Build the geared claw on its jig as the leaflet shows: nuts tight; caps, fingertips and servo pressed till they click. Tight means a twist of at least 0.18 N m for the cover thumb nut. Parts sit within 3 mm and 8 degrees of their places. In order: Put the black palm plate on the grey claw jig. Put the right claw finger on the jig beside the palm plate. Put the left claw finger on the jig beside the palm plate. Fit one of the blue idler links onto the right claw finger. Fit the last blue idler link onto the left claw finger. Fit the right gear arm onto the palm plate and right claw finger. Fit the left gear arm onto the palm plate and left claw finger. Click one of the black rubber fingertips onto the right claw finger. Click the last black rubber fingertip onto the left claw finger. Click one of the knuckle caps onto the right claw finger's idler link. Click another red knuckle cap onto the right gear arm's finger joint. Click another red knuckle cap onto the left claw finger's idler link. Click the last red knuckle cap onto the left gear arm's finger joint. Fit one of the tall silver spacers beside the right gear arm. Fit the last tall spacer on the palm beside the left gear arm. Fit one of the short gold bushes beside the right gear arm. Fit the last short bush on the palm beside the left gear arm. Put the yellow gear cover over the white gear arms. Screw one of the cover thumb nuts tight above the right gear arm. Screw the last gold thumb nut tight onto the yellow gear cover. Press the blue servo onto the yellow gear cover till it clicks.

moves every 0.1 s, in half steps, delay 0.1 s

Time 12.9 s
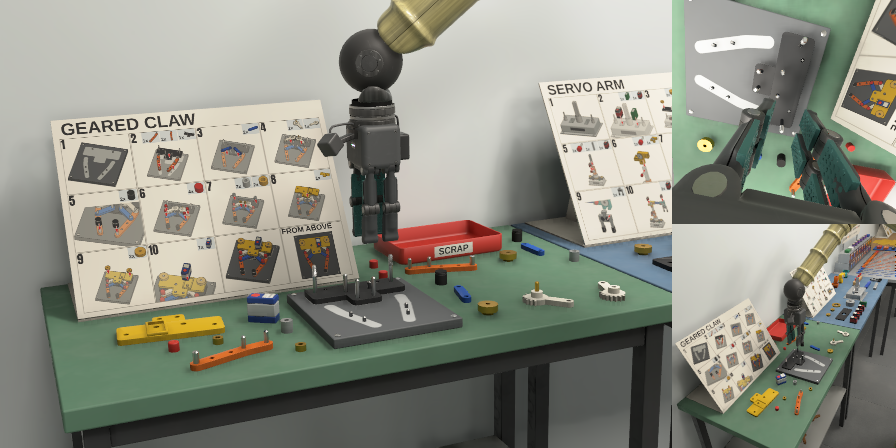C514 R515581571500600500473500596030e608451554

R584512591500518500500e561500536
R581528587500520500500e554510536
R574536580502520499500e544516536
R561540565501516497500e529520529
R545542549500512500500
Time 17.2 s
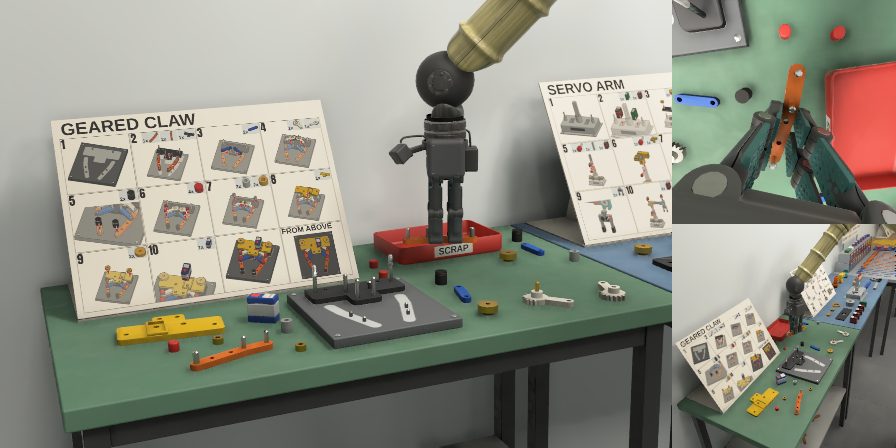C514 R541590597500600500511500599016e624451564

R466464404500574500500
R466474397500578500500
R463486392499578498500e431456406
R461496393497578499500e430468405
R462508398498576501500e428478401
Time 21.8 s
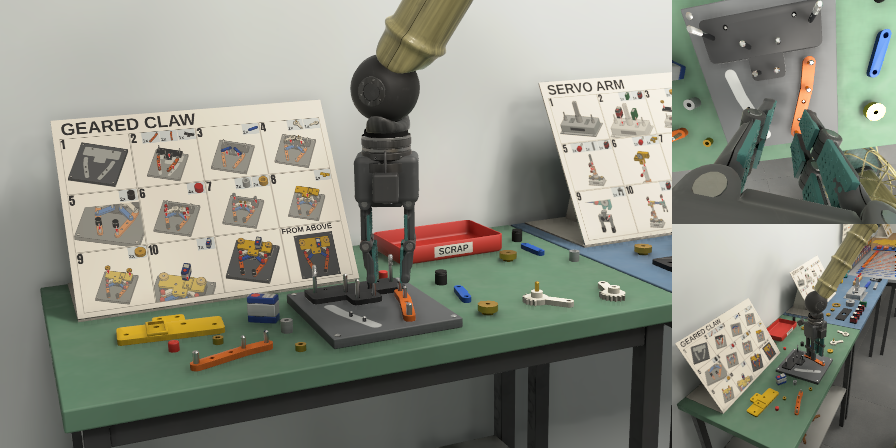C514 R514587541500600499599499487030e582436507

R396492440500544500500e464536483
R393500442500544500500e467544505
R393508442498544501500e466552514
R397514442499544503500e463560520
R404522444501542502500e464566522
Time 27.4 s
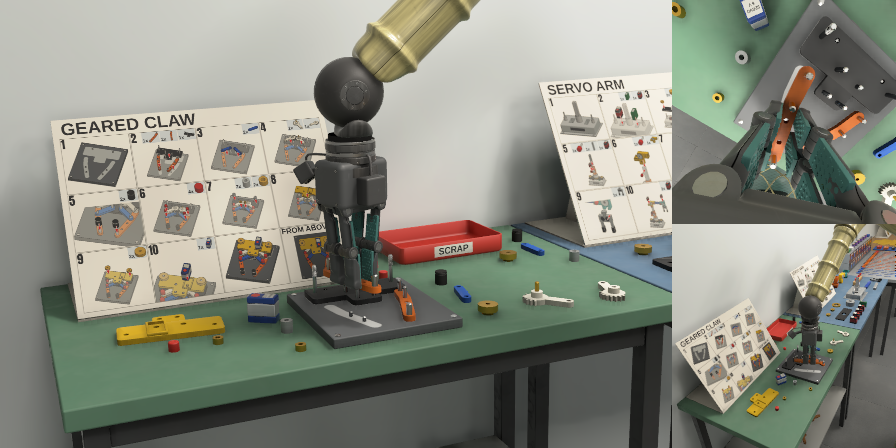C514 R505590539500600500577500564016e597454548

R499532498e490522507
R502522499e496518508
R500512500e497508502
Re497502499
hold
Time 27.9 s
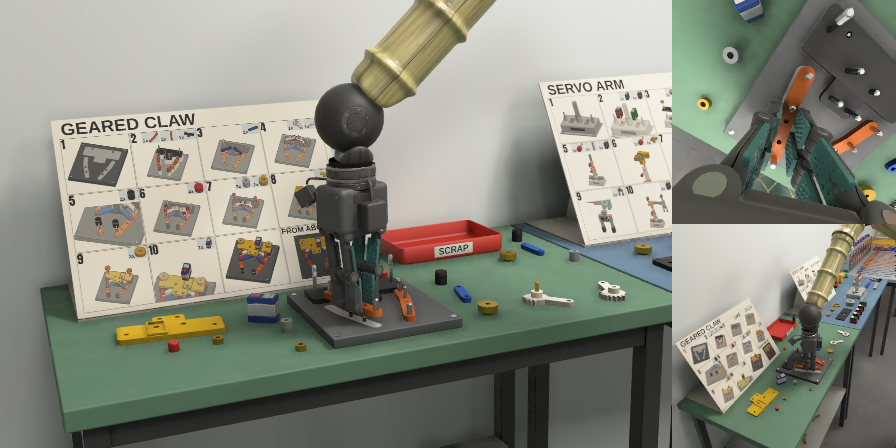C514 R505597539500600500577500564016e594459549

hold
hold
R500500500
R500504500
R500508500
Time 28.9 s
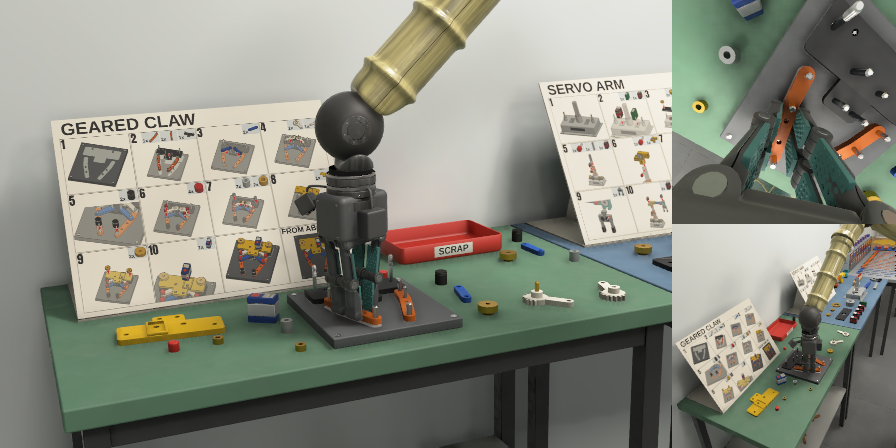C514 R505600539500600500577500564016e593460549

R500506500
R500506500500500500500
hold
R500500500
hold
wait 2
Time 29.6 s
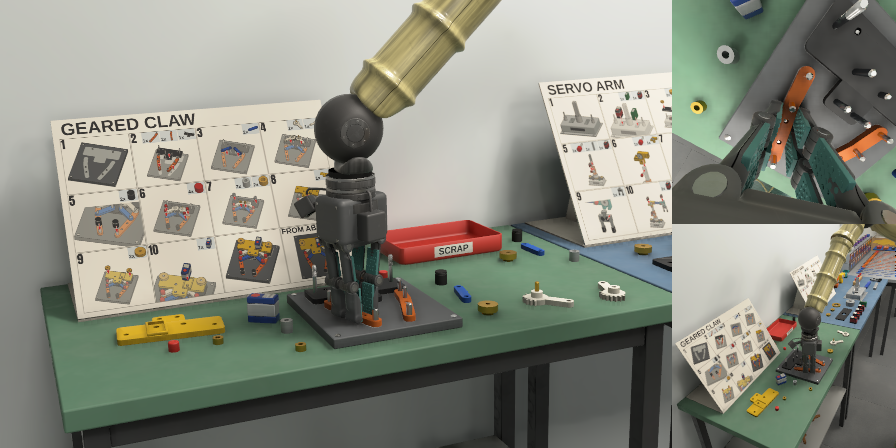C514 R505600539501600500577500564016e593461549

hold
hold
R500500500500500500510
R500500500500500500508
hold
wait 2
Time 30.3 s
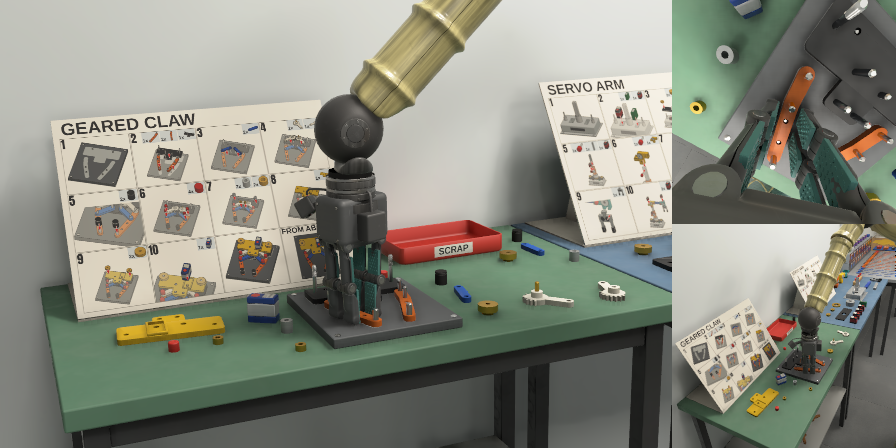C514 R505600539501600500577500564024e593461549

hold
R500484500
R502468499
R501456497
R503452501500502500504
R516458513500508500500
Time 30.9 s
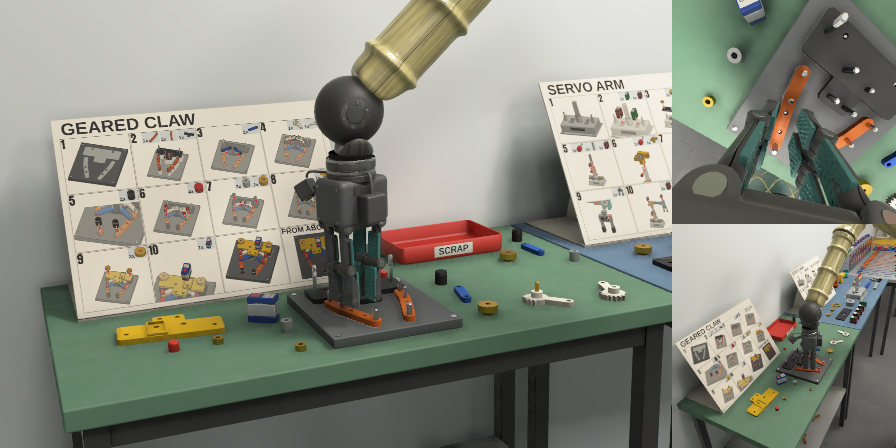C514 R505593539500600500577500564024e595457549

R537468526500516500500e541472513
R558478543500524500500e551472521
R574490556499530498500e556470522
R583500562499534498500e559472523
R587506564500534500500e558476521
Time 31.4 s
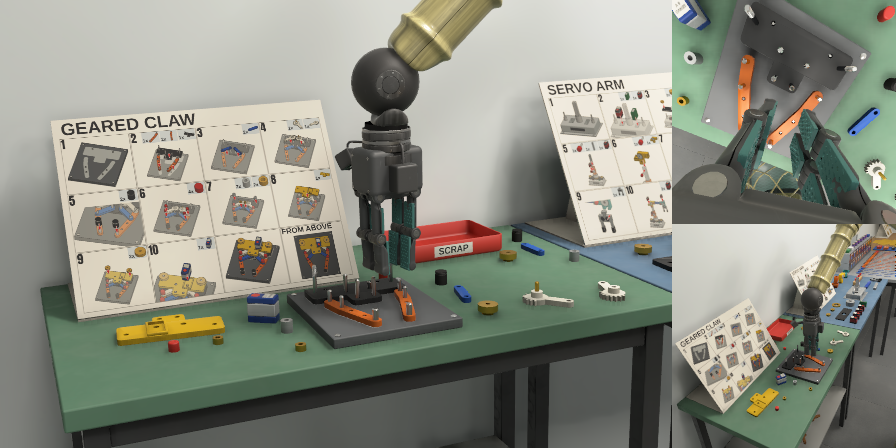C514 R519587550500600499588500547028e606449552

R586512562500534500500e554482519
R579518560500532500500e546488517
R567522549501528497500e533496516
R552522537501522497500
R534524525502516499500
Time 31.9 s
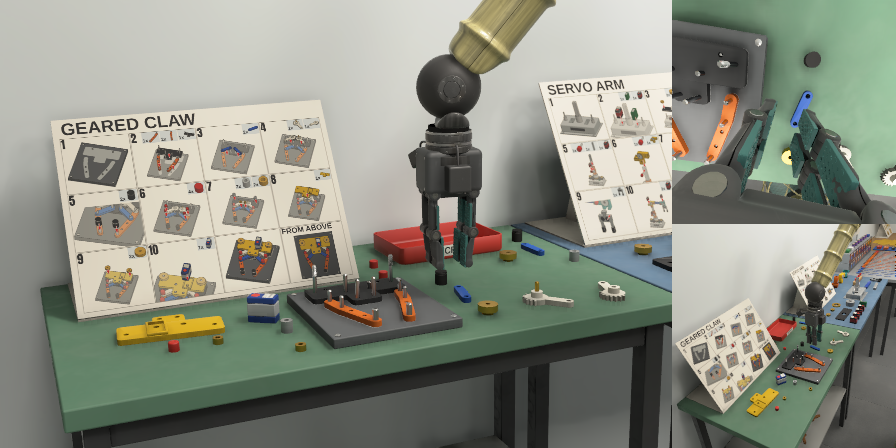C514 R540591565500600499598500519028e620444557

R519522514502510499500
R506516505500506500500
R501508502
hold
R500500500
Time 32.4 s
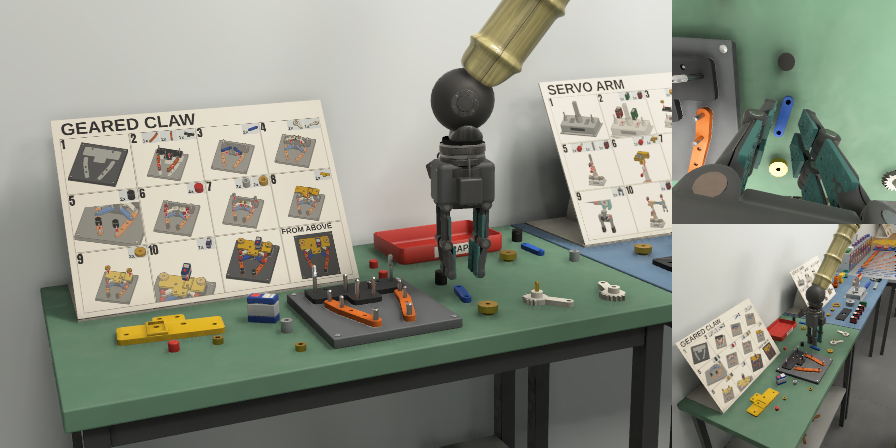C514 R544596568500600499599500512028e621445559

hold
hold
R500516500
R498530501
R497534502500498500500
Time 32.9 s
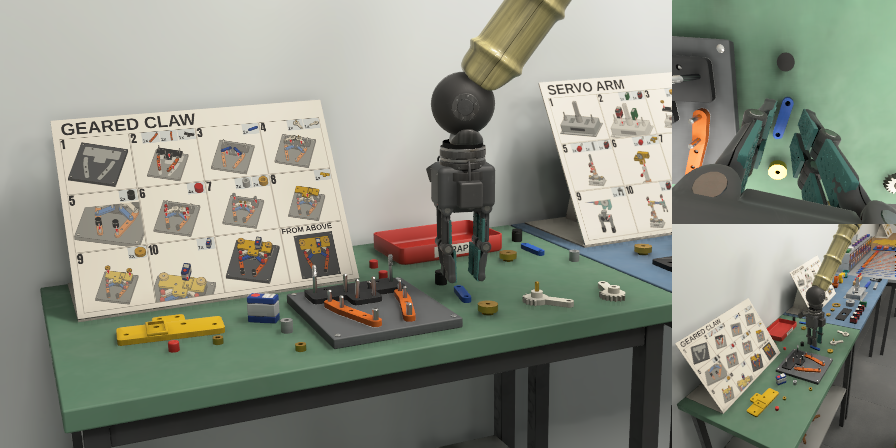C514 R544598568500600499599500512028e620446559

R498528501
R502518499
R502510499
hold
R499502498
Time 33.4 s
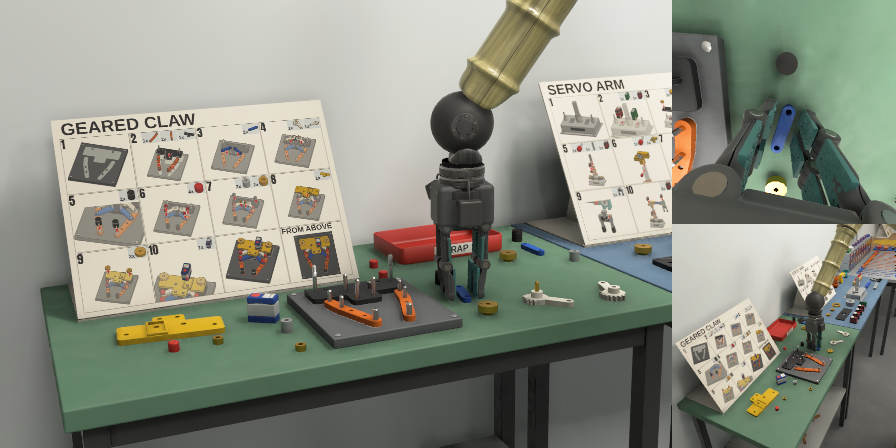C514 R544604568500600499599500513028e616450559

R499500498500500500472e501502502
Re502502503
hold
hold
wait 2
R502484499
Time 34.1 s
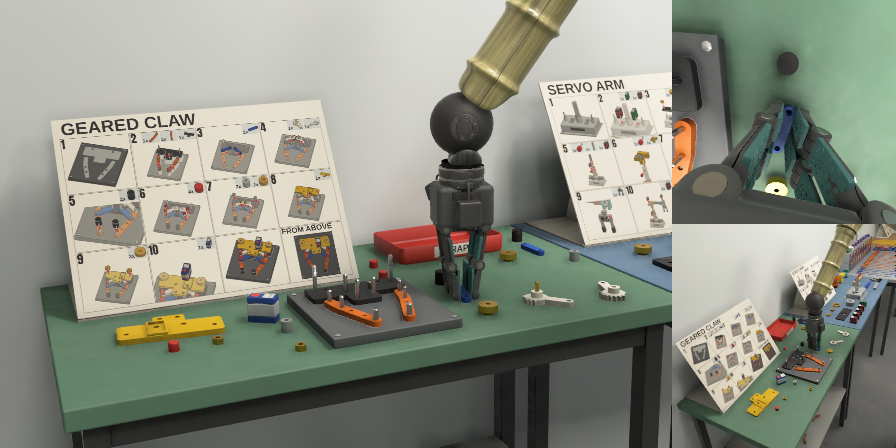C514 R544604568500600499599500513014e616450560

R499470498500498500500
R488456493502480499500e523486501
R475450488502458499500
R454450478500438500500
R436452466499426498500
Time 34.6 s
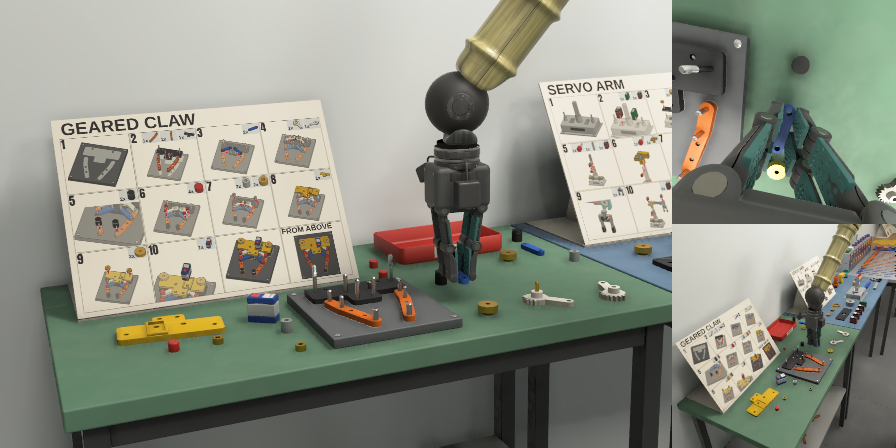C514 R541595567500600500596500529014e621447560

R423460461500420500500e483528511
R417472460500420500500e475536512
R428492465500430500500e467540508
R439506471498444501500
R460516481499460503500
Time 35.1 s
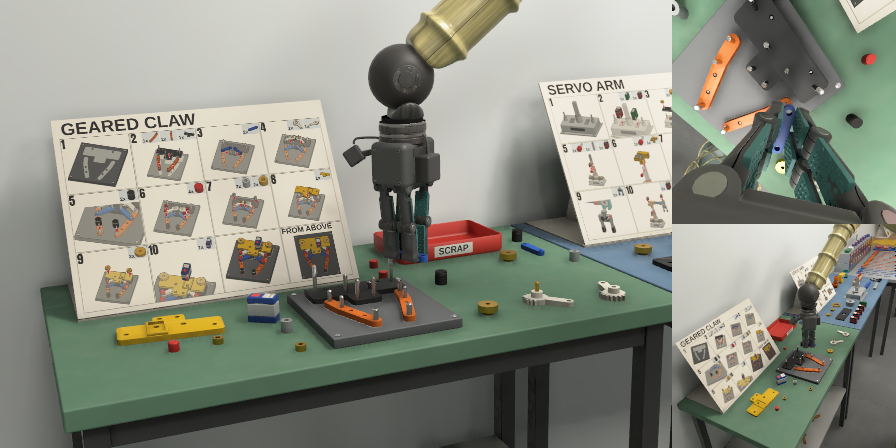C514 R522586558502600500554499584014e616455562

R480520489499472503500
R494516495501486502500
R499510498500496500500
R500504500
hold
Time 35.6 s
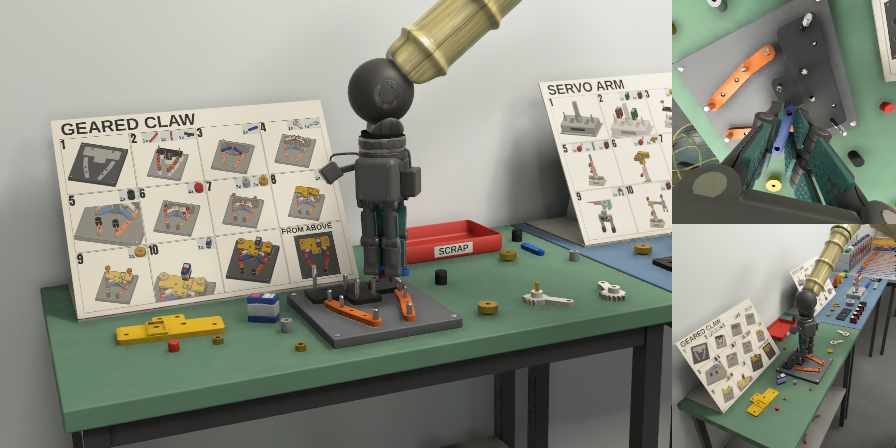C514 R516591555501600500533500594014e611460563

hold
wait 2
R501502497
R501506497
R501510497
R500510500
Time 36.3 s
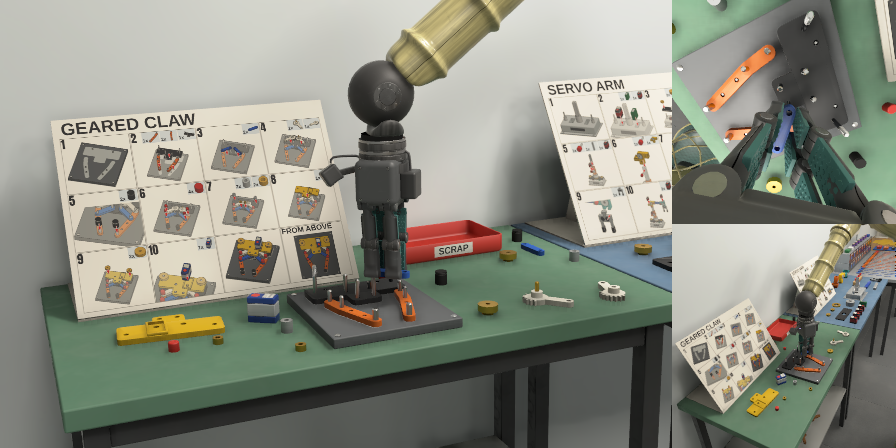C514 R516591555501600499533500594014e611461563

R500510500
R502510499
R502512499
R500512500e499510506
R500510500
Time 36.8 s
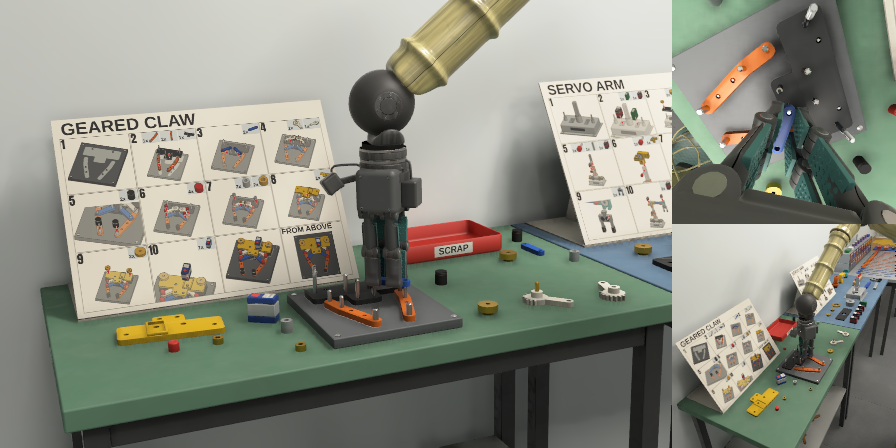C514 R516594555501600499533500594014e610462563

R500510500
R499510498
R499510498
R500512500
R500510500
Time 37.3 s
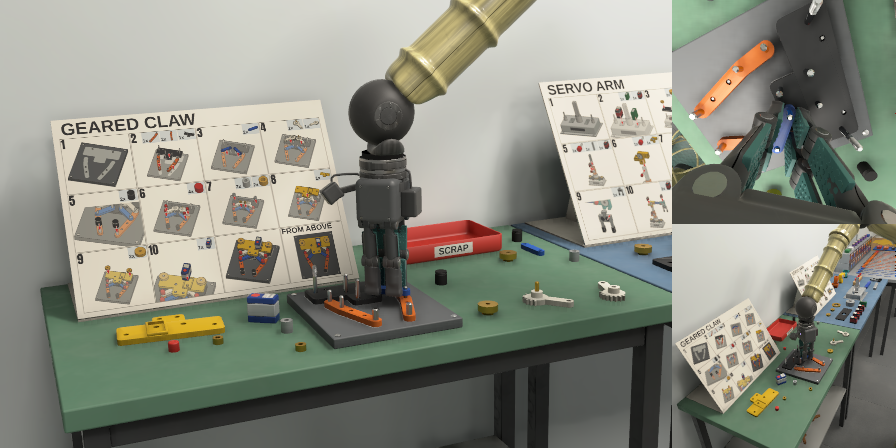C514 R516598555501600499533500594014e609464564

hold
hold
hold
R500500500501500502510
R500500500501500502505
R500500500500500500500
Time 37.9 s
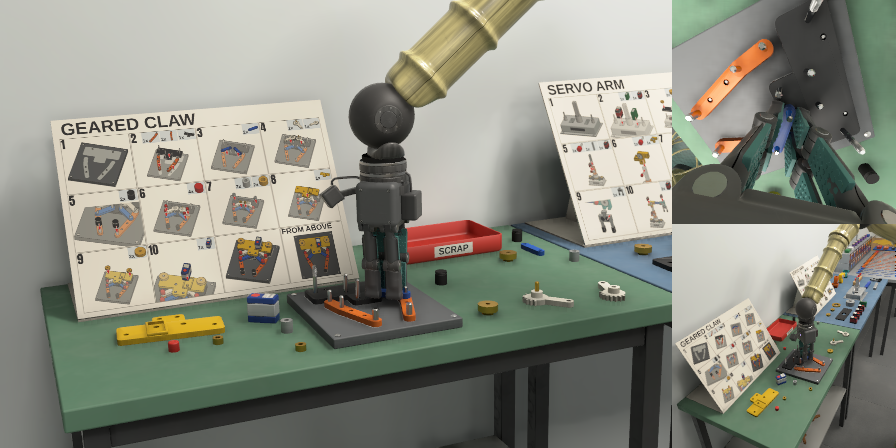C514 R516598555501600500533500594014e608464564

hold
hold
hold
hold
hold
R499484498
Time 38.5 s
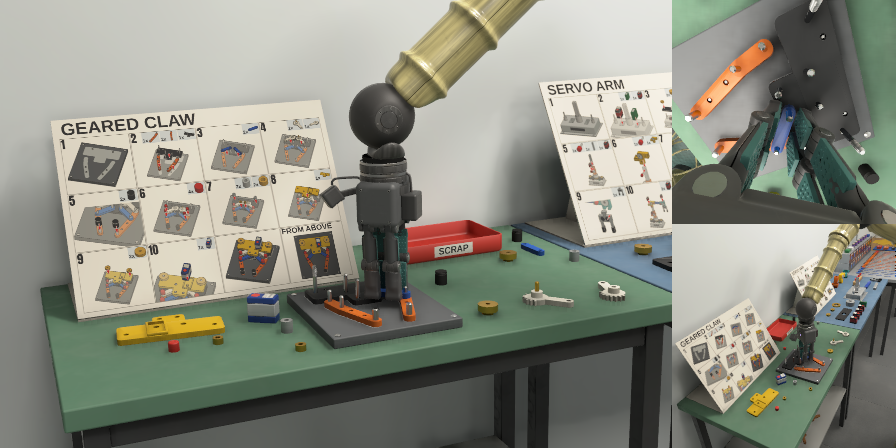C514 R516598555501600500533500594019e608464564

R499466498
R502452499e520478501
R504450502500500500509e524478503
R517454518500506500500e532476505
R531460535500514500500e544474508
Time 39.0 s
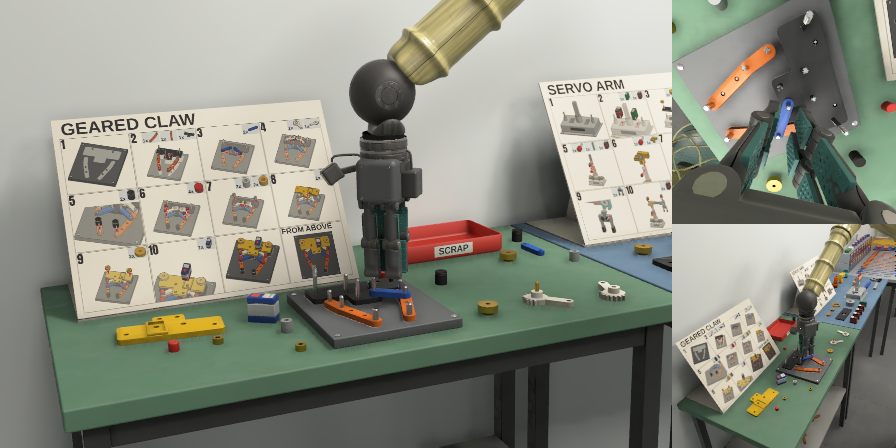C514 R517589555500600500533500594022e612460563

R551468557500522500500e558478518
R567476578500526500500e570482525
R578486590499526498500e577490527
R582492592499528498500e577494527
R583498593502530499500e576498526
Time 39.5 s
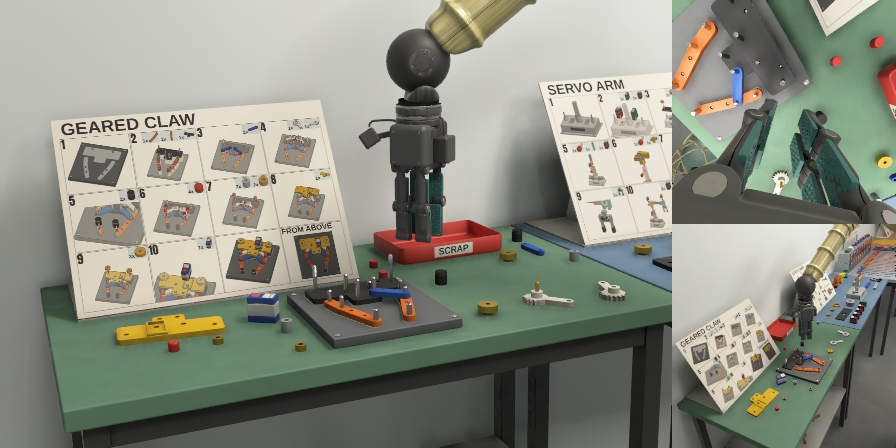C514 R534582574500600499553500585028e634454570

R581502595502528499500e572502524
R581506595500528500500e568506522
R581510595500530500500e565508521
R582514592502530499500e560512520
R581516590502528499500e557516519
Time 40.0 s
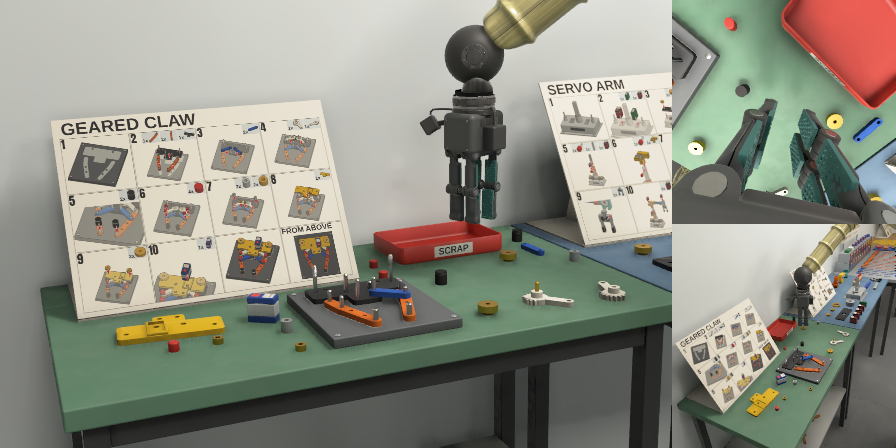C514 R556583600500600499575501566028e653456577

R579522587502528499500e551520518
R575528585501526497500e543524517
R562532569501522497500e530524516
R546532553502520499500
R530528533503514501500
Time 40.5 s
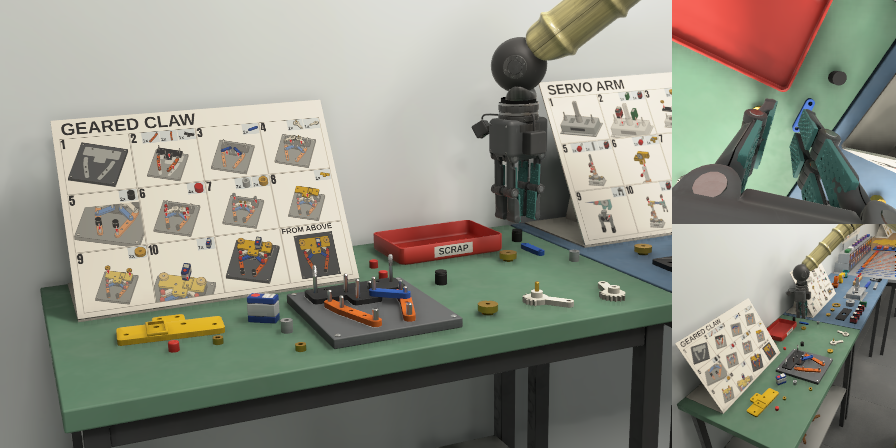C514 R575590620501600499588500548028e663461581

R515524519502508499500
R506516505500504500500
R500510500
hold
hold
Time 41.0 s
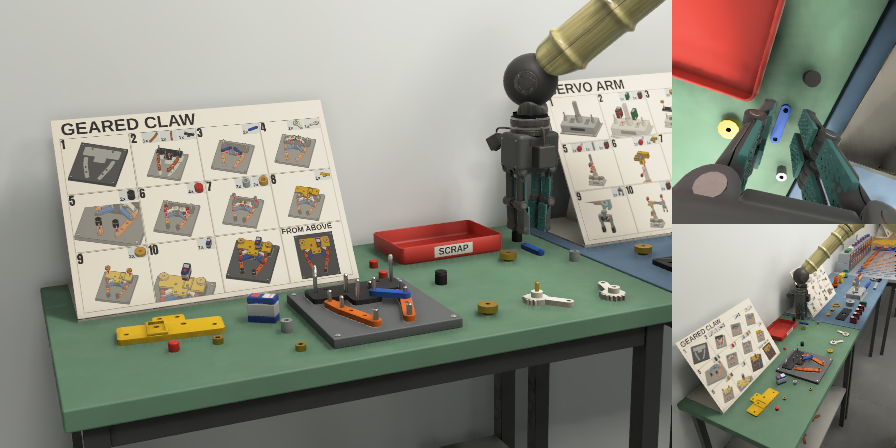C514 R579596626500600499591500541028e664465582

hold
hold
hold
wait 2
R504506488500504500500
R506518481502508499500
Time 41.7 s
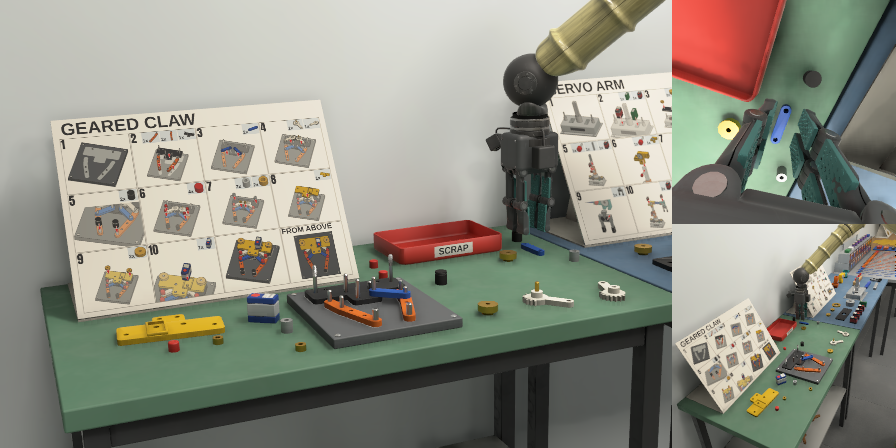C514 R579596626500600499591500541028e664464582

R504530485502506499500
R499536496e491520508
R500528500e496520508
R500514500
R499502498
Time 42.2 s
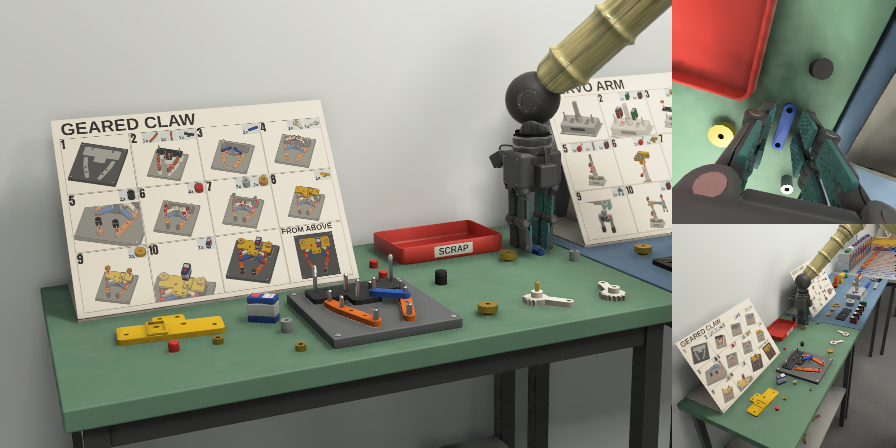C514 R580603623501600500593499538028e661467583

R499498498
R500500500500500500472
R500500500
hold
hold
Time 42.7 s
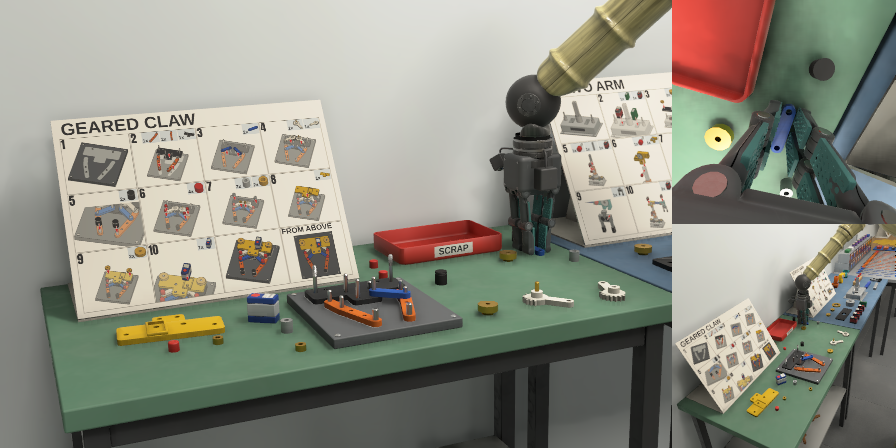C514 R580604623501600500593499538014e661467583

hold
hold
R500486500
R499470498
R501458497
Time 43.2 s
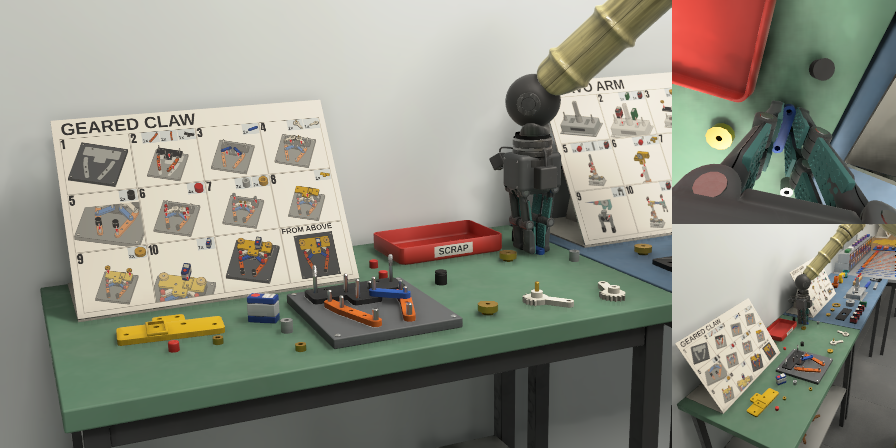C514 R580603623501600500593499538014e661466583

R499454496500502500500
R484454484500508500500
R469458468499514498500e484470484
R447462447499520498500e464468479
R429466432500524500500e442462472
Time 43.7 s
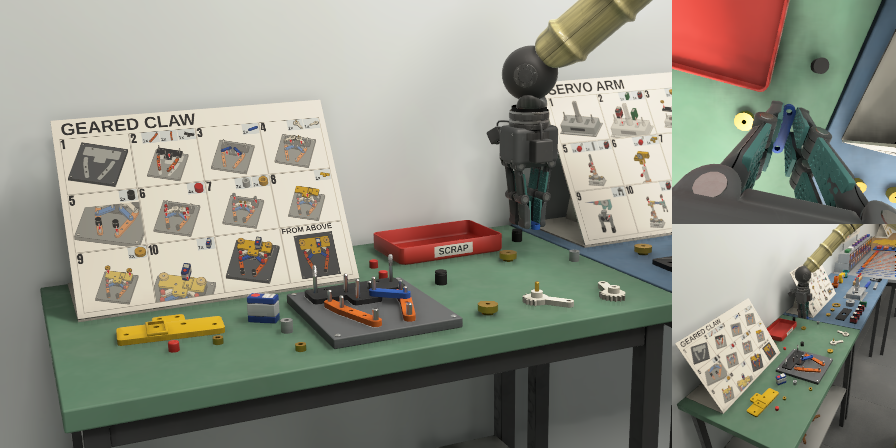C514 R577591620501600500595499533014e662459579

R418470423500526500500e429460466
R414476416500526500500e422464464
R414482413498528501500e417470460
R413486414498528501500e417474457
R411488413500528500500e416478455
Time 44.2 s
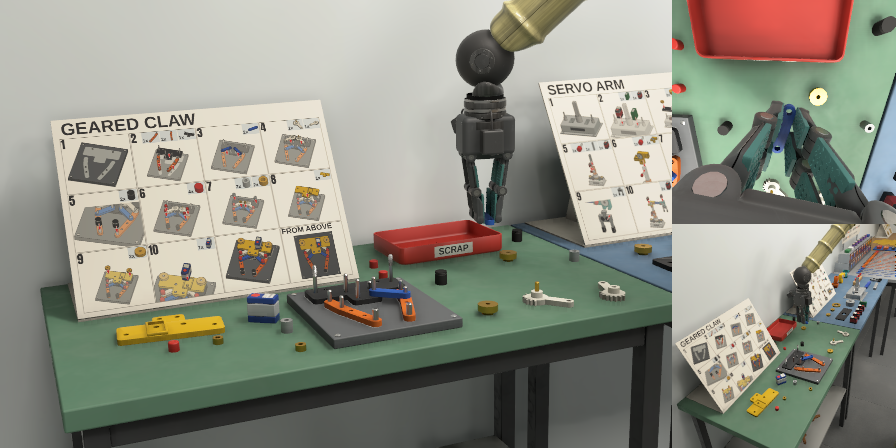C514 R555584599501600500600499508014e642449570

R411490413500528500500e414482452
R413494414498528501500e416486451
R413498414498528501500e416490448
R414502416498528501500e414494445
R414506416501528502500e417500443
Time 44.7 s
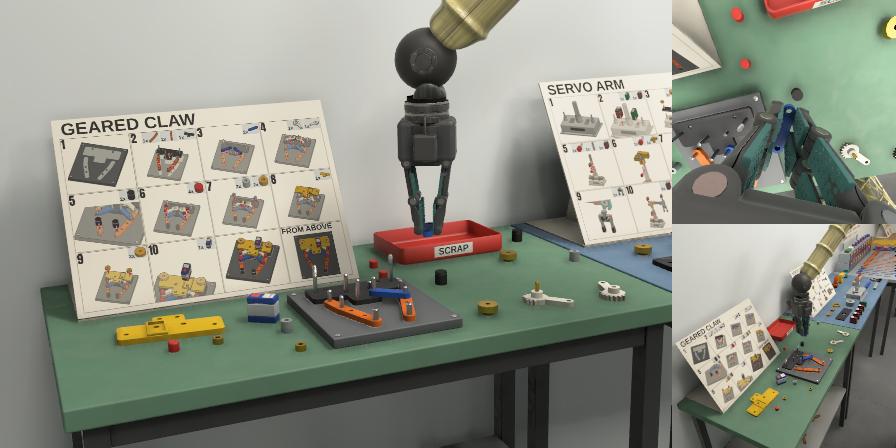C514 R529582574501600500598499479014e613444553

R415510415501528502500
R422514420498526501500
R433518434498522501500
R446522450500518500500e446518464
R466522468500512500500e465518480
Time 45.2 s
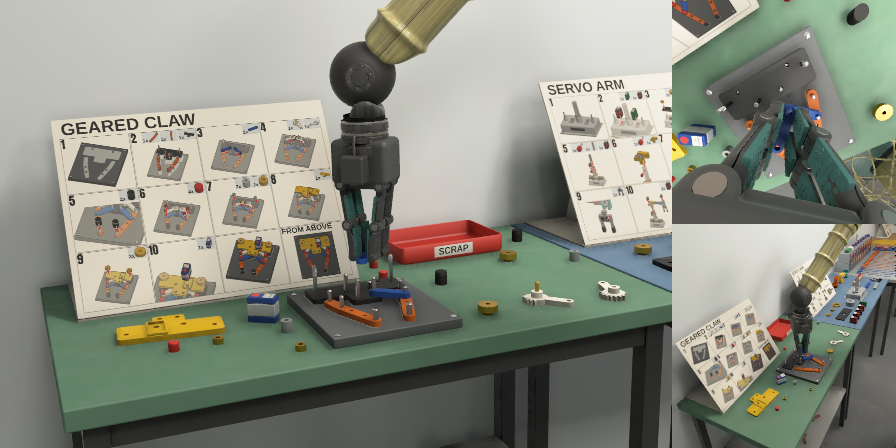C514 R509585555501600500590499457014e596446540

R480522482499508503500e478514489
R493516493e489508495
R499510496500502500500e496504501
hold
hold
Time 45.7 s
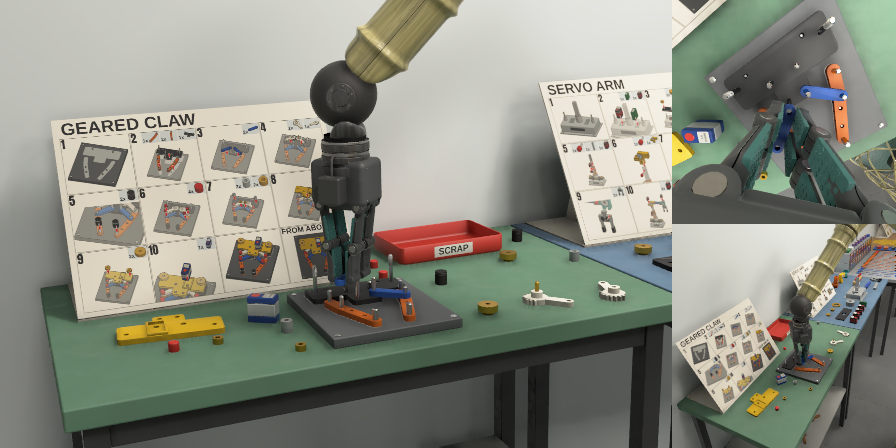C514 R504590549501600499587499451014e590450537

hold
hold
hold
R501500502
hold
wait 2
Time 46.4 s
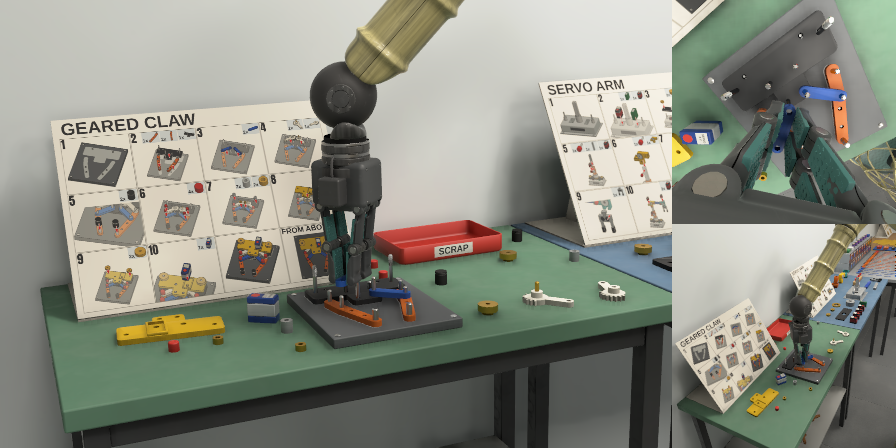C514 R504591550501600499587499451014e590450537

R500500500
R499504503
R499508503
R501510502
R500510500
R499510498
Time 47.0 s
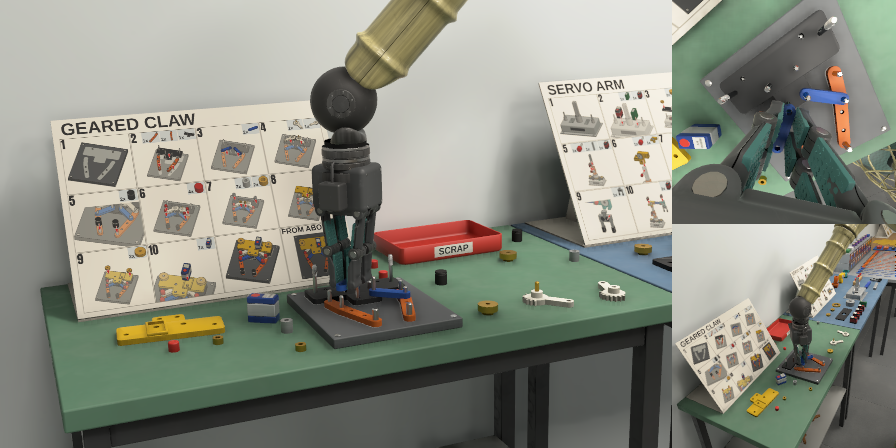C514 R504593550501600499587499451014e589451538

R500510500
R500510500
R500510500
R500510500
R500512500
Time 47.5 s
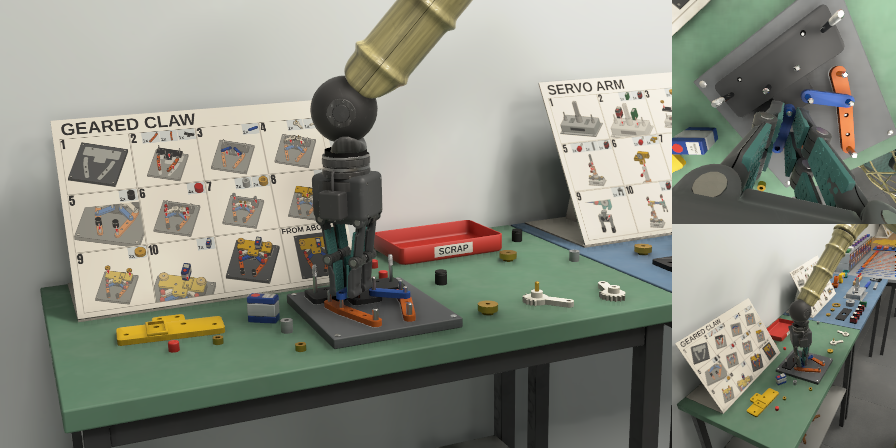C514 R504595550501600499587499451014e588452538

R502512499
R502510499
R500510500
R500508500
R500504500
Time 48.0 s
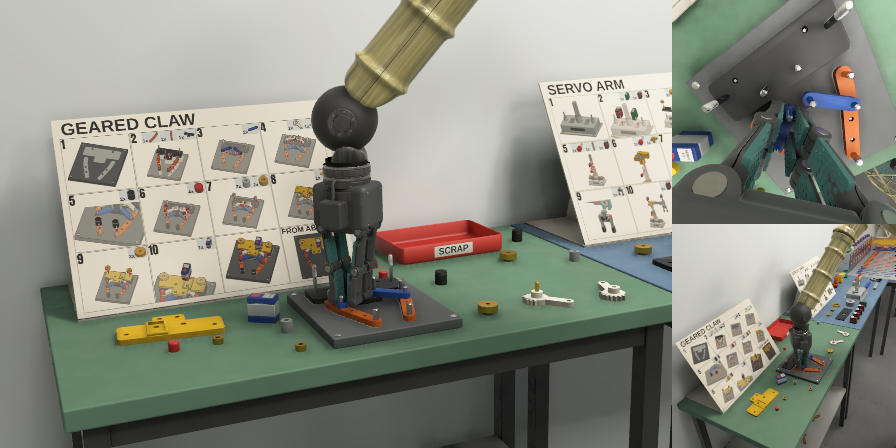C514 R504598550501600500587499451014e586454538

R500500500
hold
hold
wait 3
R500500500500500500510
R500500500500500500505
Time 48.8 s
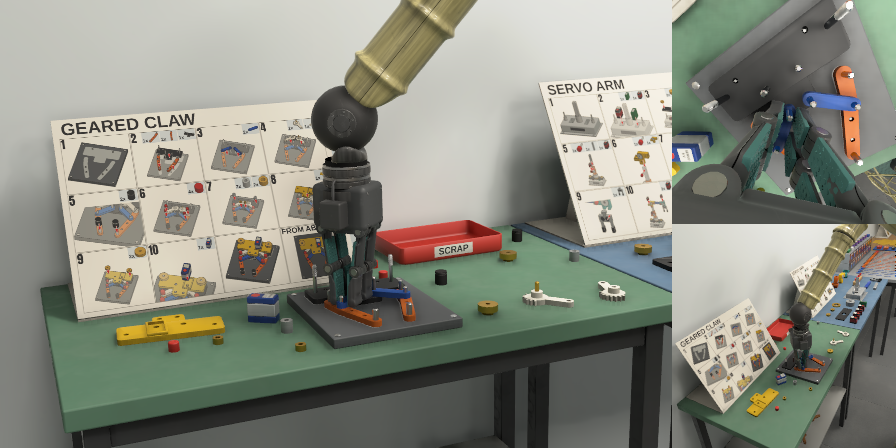C514 R504598550501600500587499451014e586454538

hold
hold
hold
hold
R500470500
R504444499501500502509
